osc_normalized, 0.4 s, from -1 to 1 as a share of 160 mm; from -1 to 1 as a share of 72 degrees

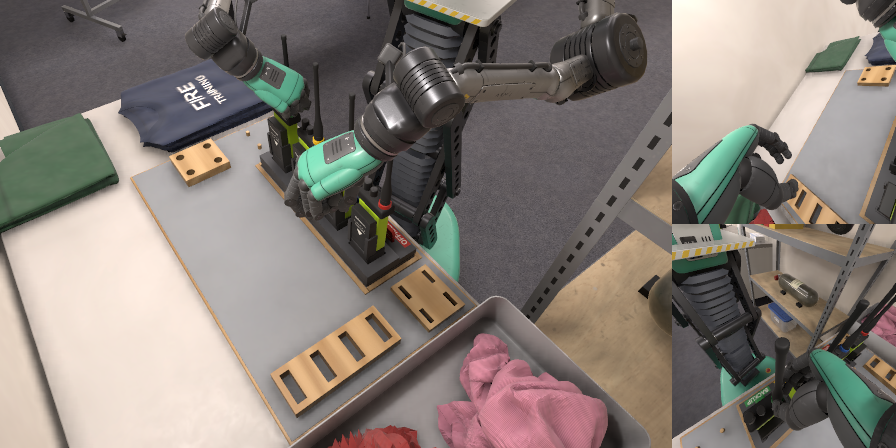R 366 -95 233, -38 -31 -87, -34 92 -17, 12, tips 14 31 124, 24 58 125, 7 57 125, -10 40 64, -21 40 58. L 582 178 312, 0 -2 -100, -70 71 -1, 30, tips 15 -24 124, 24 -69 126, 7 -69 125, -10 -40 66, -22 -39 59. Base. Camera 888 441 786, -48 -39 -79, -63 78 0

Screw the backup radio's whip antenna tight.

[0.002, -0.013, -0.009, 0.000, -0.002, -0.610, 1.00, 0.010, 0.035, -0.012, -0.003, -0.018, -0.005, -0.003, -0.026, -0.015, 0.000, 0.000, -0.016, -0.001, 0.000, -0.016, 0.000, 0.000, 0.000, 0.000, 0.000, 0.000, 0.38, 0.000, 0.000, 0.000, 0.000, 0.000, 0.000, 0.000, 0.000, 0.000, 0.000, 0.000, 0.000, 0.000, 0.000, 0.000, 0.000, 0.000, 0.000]
